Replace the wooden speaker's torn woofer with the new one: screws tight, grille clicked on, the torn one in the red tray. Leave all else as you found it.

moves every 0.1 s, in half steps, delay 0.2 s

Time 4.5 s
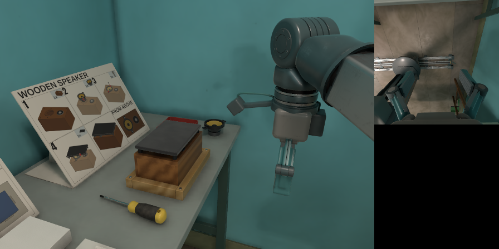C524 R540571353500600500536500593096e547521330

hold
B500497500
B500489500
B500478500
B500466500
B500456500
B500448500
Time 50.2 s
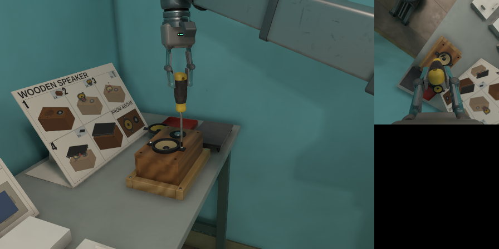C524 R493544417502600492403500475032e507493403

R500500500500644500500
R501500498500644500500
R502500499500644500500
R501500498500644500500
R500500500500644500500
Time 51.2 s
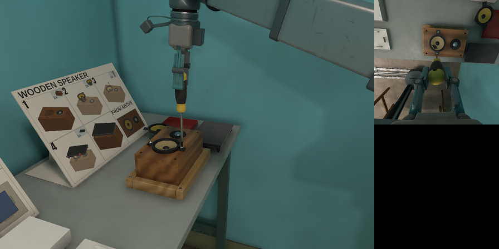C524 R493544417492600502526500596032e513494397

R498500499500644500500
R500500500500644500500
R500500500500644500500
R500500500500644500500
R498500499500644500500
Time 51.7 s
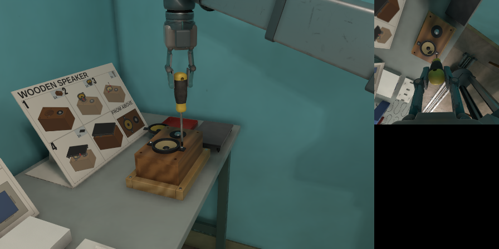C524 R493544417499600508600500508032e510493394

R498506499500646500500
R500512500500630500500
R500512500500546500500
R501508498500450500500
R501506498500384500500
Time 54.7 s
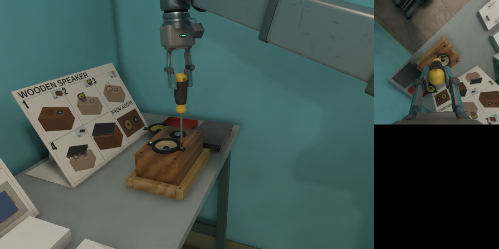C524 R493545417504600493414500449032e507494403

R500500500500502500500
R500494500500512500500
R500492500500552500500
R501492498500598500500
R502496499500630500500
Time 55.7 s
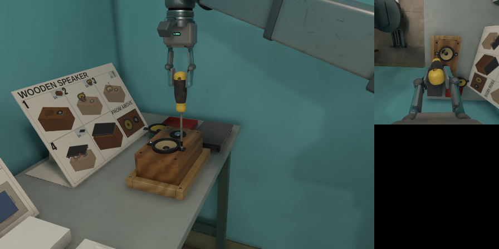C524 R493544417497600493408500539032e510493403

R501500498500644500500
R500500500500644500500
R500498500500644500500
R500498500500646500500
R499498498500646500500
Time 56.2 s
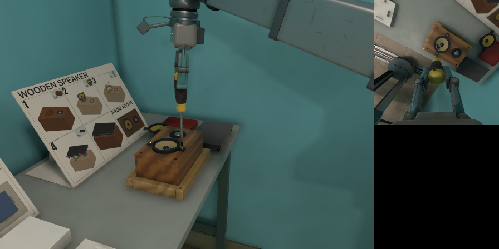C524 R493544417492600499493500600032e513493399

R498500499500644500500
R498500499500644500500
R500500500500644500500
R500500500500644500500
R500500500500644500500
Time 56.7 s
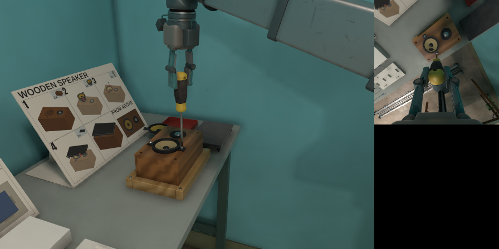C524 R493544417496600507587500550032e511493395

R500500500500646500500
R498500499500646500500
R498506499500644500500
R498512499500628500500
R500512500500546500500
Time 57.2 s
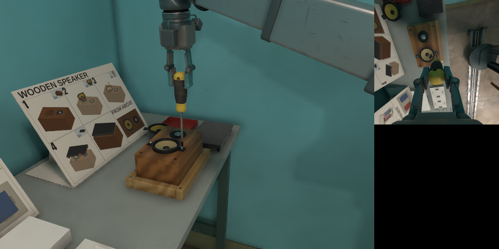C524 R493544417504600506583500444032e507493395

R500512500500452500500
R500512500500384500500
R500512500500360500500
R500512500500354500500
R500512500500352500500
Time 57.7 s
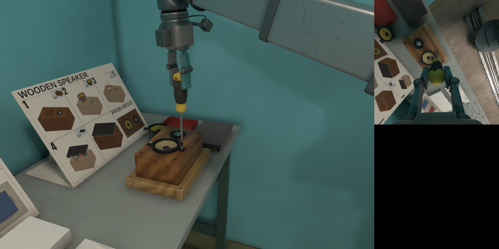C524 R493544416506600506572500430032e506494396

R499512502500352500500
R499512502500352500500
R499512502500352500500
R499512502499352502500
R499512502498352501500
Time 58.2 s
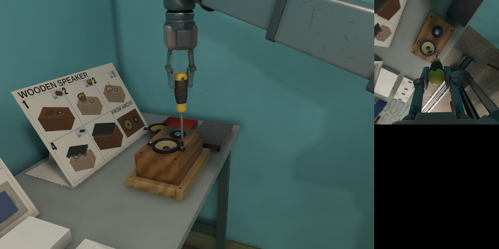C524 R493544416498600508594499533032e510494394

R499512502498352499500
R500512500500352500500
R500512500500352500500
R500512500498352499500
R500512500498350499500
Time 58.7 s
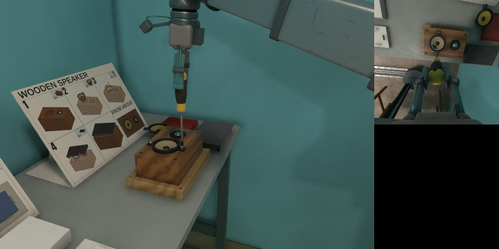C524 R493544417492600502523500597032e513494398

R500512500498350499500
R500512500498352499500
R500512500499352498500
R500512500499352498500
R500512500499352498500
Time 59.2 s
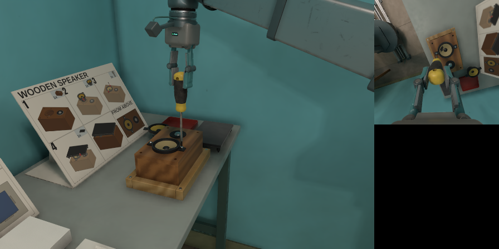C524 R493544417495600494415499553032e511493402

R500512500499360498500
R500512500499402498500
hold
R500512500499482498500
hold
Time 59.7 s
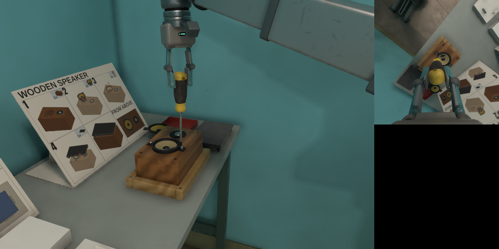C524 R493544417503600493411500455032e507493403

hold
R502504501500502500500
R502498501500506500500
R502488501
R500478500501510498500
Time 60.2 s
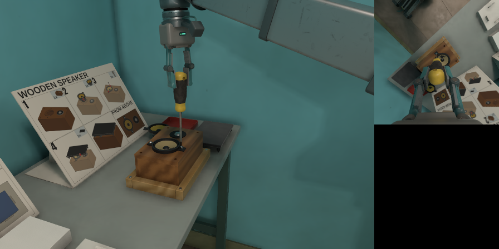C524 R493544417504600493414500449032e506493403

R500472500500548500500
R500472500500592500500
R502480501500622500500
R502490499500632500500
R502498499500634500500
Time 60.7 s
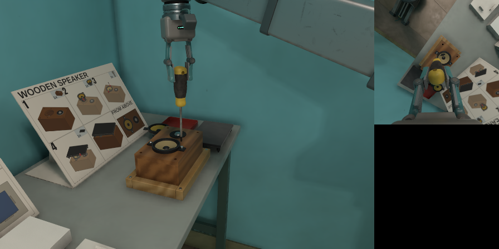C524 R493540417502600493403500474032e507490403

R502500501500636500500
R502500501500636500500
R502500501500636500500
R501500498500636500500
R501500498500636500500
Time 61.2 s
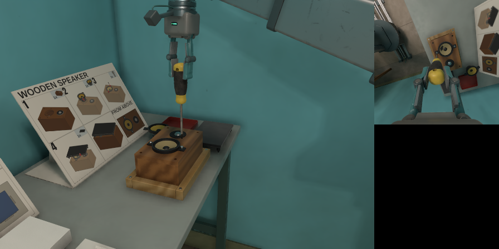C524 R493538417495600494428500570032e512488402

R501500498500636500500
R499500498499636502500
R499500498499636502500
R498500499500636500500
R498500499500636500500
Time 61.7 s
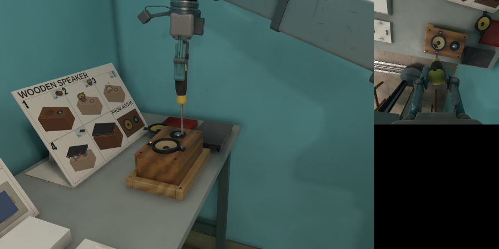C524 R493538417492600502524500597032e513489398

R498500499500636500500
R500500500500636500500
R500500500500636500500
R500500500500636500500
R498500499500636500500
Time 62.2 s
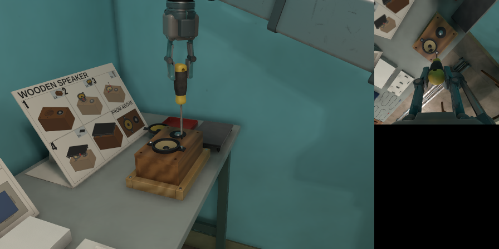C524 R493538416498600508596500527032e510489394

R498498499500636500500
R498498501500636500500
R499500502500636500500
R499500502500636500500
R500500500500636500500
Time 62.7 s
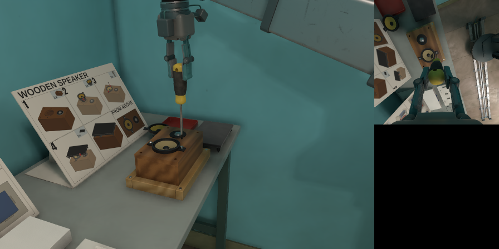C524 R493538417506600506572500430032e506489396

R500500500500636500500
R500500500500636500500
R501500502500628500500
R501502502500590500500
R500508500
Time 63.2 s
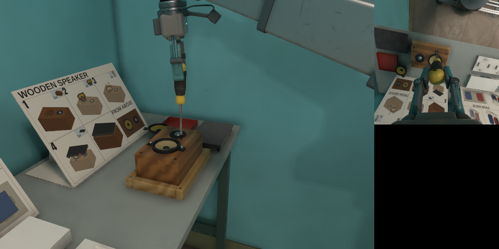C524 R493538417508600498476500403032e504489400

R500510500
R500512500
R500510500
R500508500
hold
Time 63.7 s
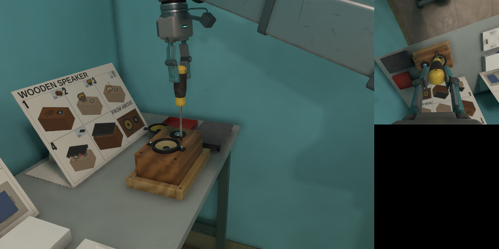C524 R493540417506600495440500420032e505490402

hold
hold
R502500501500456500500
R502502501500410500500
R501504498500376500500
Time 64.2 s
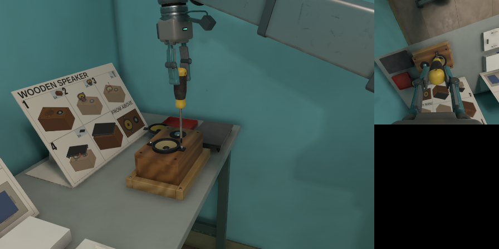C524 R493541417506600495440500420032e505491402

R501504498500376500500
R500508500500412500500
R498512499
R498518499500486500500
R498518499500490500500
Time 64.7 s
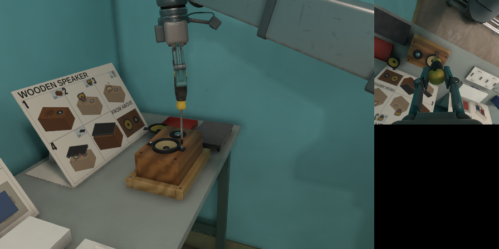C524 R493542417508600501515500401032e505492399

R500514500500452500500
R501508498499408502500
R501506498500378500500
R501506498498366499500
R500506500498362499500
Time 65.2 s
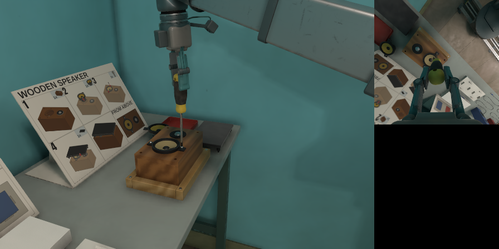C524 R493545417507600504550500414032e505494397

R500506500498362499500
R502506501498362499500
R500506500498362499500
R500506500498362499500
R500506500501362498500
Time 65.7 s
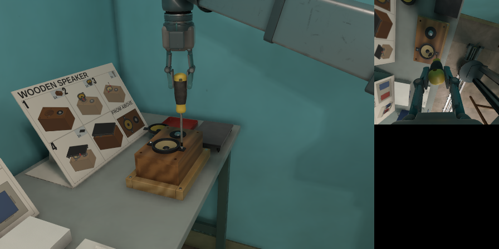C524 R493544417500600508599500490032e509494395

R502506501501364498500
R502506501500364500500
R502506501498362499500
R500506500501362498500
R500506500501362498500
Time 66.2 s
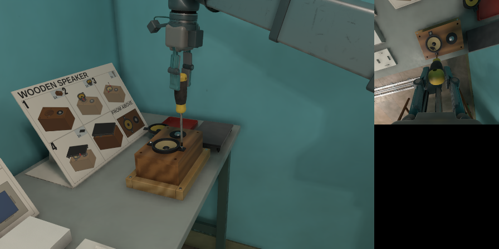C524 R493544417493600504549500587032e513494396

R500506500501362498500
R501506502501362498500
R501506502500362500500
R501506502500362500500
R499506502500362500500
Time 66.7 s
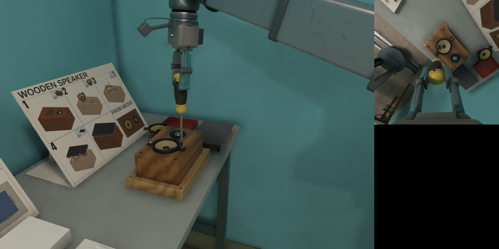C524 R493544417493600497457500590032e513494400

R499506502501362498500
R499506502500364500500
R499506502500364500500
R499506502500370500500
R498506499500408500500
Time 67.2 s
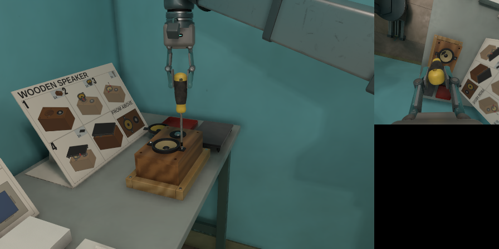C524 R493544417500600492400500497032e509494403

hold
R500506500500486500500
hold
hold
R500500500500502500500
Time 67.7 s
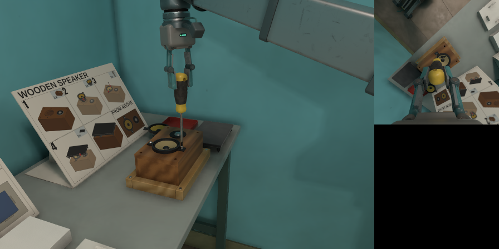C524 R493544417504600494414500449032e507494403

R500494500500514500500
R500492500500556500500
R500494500500600500500
R502498501500630500500
R500500500500640500500
R501498498500644500500
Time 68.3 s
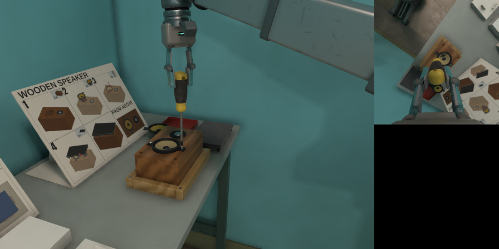C524 R493543417502600493403500475032e508493403

R501498498500644500500
R500500500500644500500
R502500501500644500500
R500500500500644500500
R501498498500644500500
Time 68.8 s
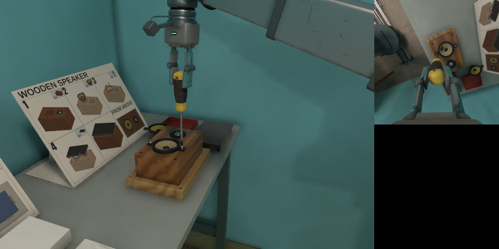C524 R493543417494600495433500574032e512493401

R500500500500644500500
R500500500500644500500
R500500500500644500500
R498498499500646500500
R498498499500646500500
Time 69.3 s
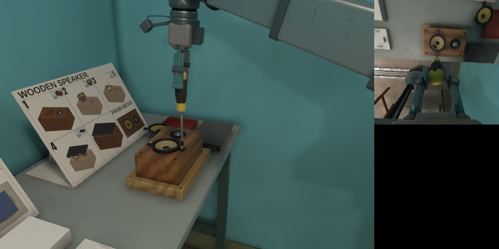C524 R493544417493600503537500593032e513493397

R498500499500644500500
R500500500502644501500
R500500500502644501500
R500500500500644500500
R500500500500644500500
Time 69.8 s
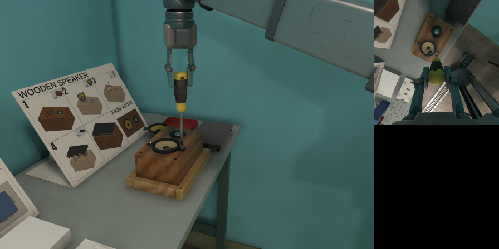C524 R493543417499600507598500519032e509493395

R500506500500646500500
R500512500500630500500
R500512500500546500500
R501508498500450500500
R501506498500384500500
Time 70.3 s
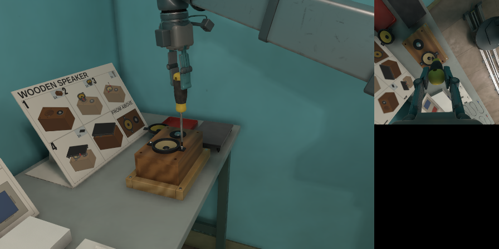C524 R493544417507600504553500415032e506494397

R500506500498360499500
R500506500498354499500
R500506500498352499500
R501506498500352500500
R500506500501352498500
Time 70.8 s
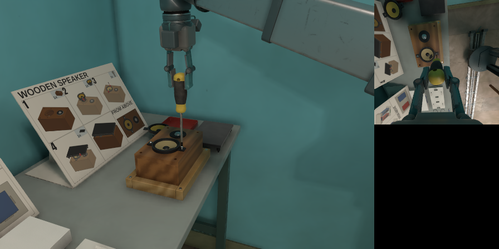C524 R493544417502600508595500467032e508494395

R500506500501352498500
R502506501499352498500
R502506501498352499500
R502506501500352500500
R500506500501352498500
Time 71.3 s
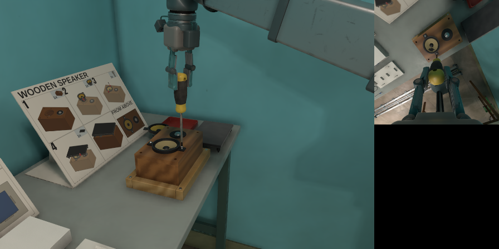C524 R493544417495600507578500563032e512494395

R500506500501352498500
R499506502501352498500
R499506502500352500500
R499506502500352500500
R499506502500352500500
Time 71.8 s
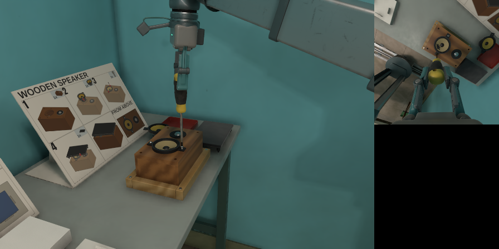C524 R493544417493600498467500594032e513494400

R499506502500352500500
R500506500500352500500
R500506500500352500500
R499506502500360500500
R499506502500402500500
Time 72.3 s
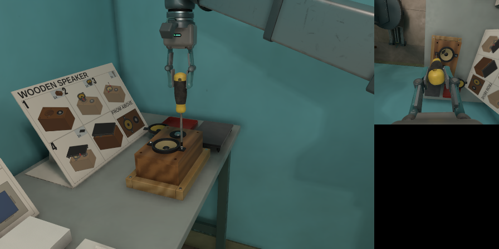C524 R493544417499600492401500512032e509494403

R499506502500448500500
hold
hold
hold
R500484500
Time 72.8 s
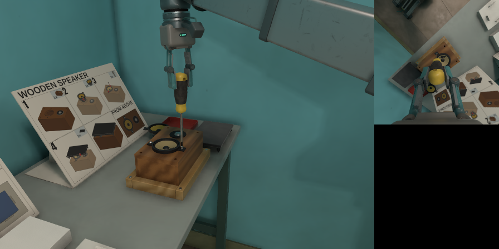C524 R493544417504600493414500449032e507494403

R500466500500506500500
R493464502501546496500
R488476505504592493500
R481492507507624492500
R481496507507634492500
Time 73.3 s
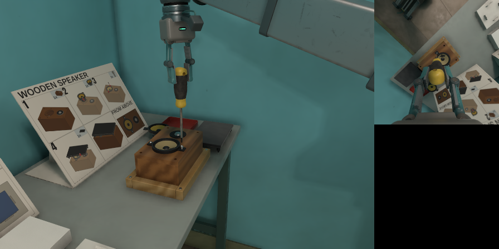C524 R493540417504600493410501456032e506490403

R481496507507636492500
R483496507507638492500
R481496507507638490500
R483496507507638490500
R481496507507638492500
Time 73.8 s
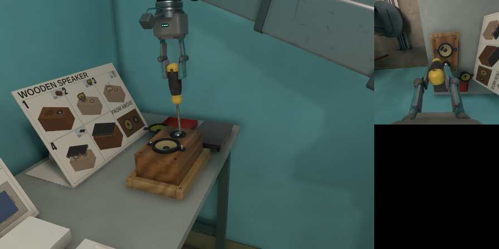C524 R489539418504600494409507542032e502489404

R481498507507638492500
R481496507507638492500
R481496507507638492500
R481496507509638492500
R481496507509638492500
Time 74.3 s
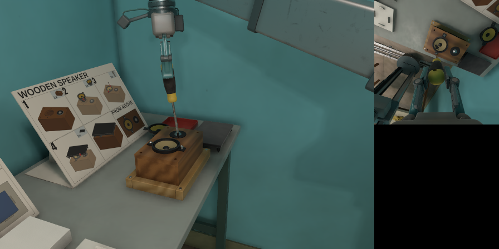C524 R485538420505600494493506600032e498488406

R481496507509638492500
R481496507507638492500
R483498507507638492500
R484498505509640492500
R486498506509640492500
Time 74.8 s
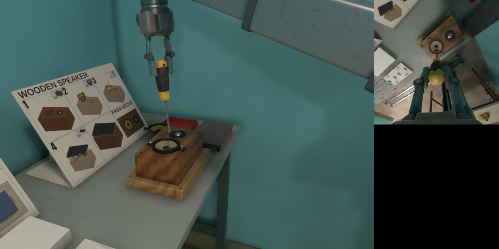C524 R480537422505600495589498545032e494487407

R486496506509638492500
R486496506509638492500
R486498506509638492500
R486498504509638492500
R488498505509638492500
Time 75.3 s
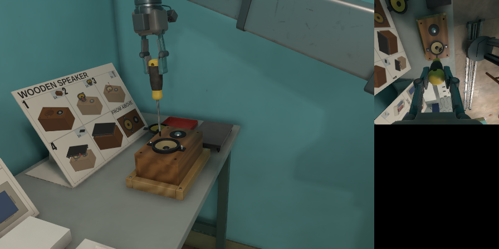C524 R477537423506600495582492443032e490486409

R488498505511638493500
R488500505511636493500
R479502506510624495500
R474506509507604496500
R479516508505568497500
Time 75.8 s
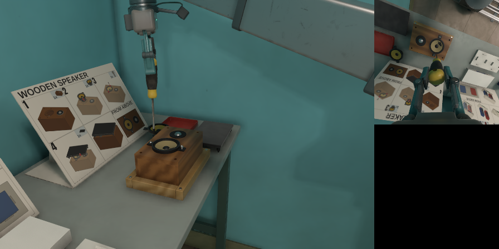C524 R474537424507600495490496401032e487486410

R488524505
R498526501
R500522500
hold
hold
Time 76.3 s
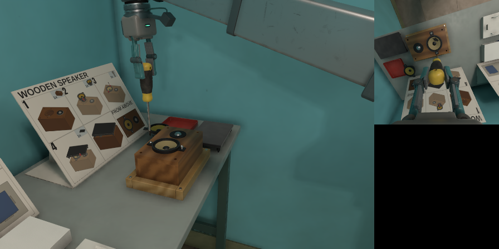C524 R470540426506600496444500417032e484489411

R500500500
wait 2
R500508500
R500516500498502499500
R500522500
R500520500500494500500
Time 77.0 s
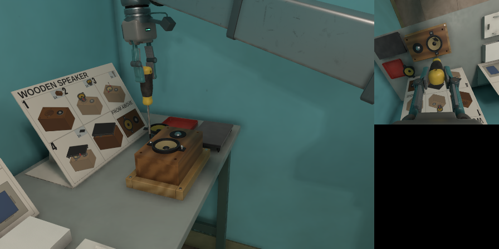C524 R470542426506600496445500417032e484491411

R501514498500454500500
R501508498500408500500
R501506498500376500500
R500506500498366499500
R500504500498362499500
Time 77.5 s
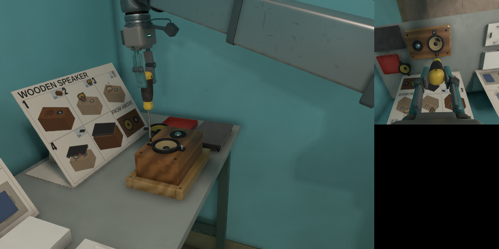C524 R471545426507600497457500410032e484494410

R500504500498362499500
R501504498500362500500
R501506498500362500500
R500506500498362499500
R500504500499362498500
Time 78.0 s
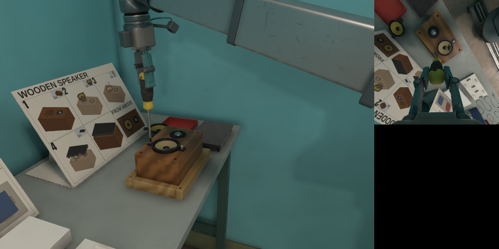C524 R470545425506600505563500423032e484494405

R502506501498362499500
R502506501500362500500
R502506501500362500500
R500504500501362498500
R500504500501362498500
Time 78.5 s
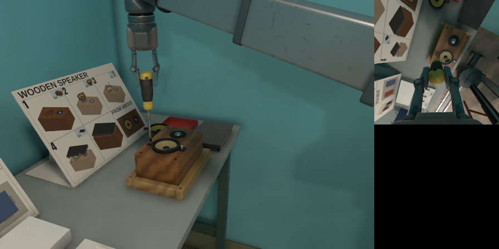C524 R471545425499600508600500506032e489494404

R500504500501362498500
R502504501500362500500
R501504502500362500500
R501504502500362500500
R499504502501362498500
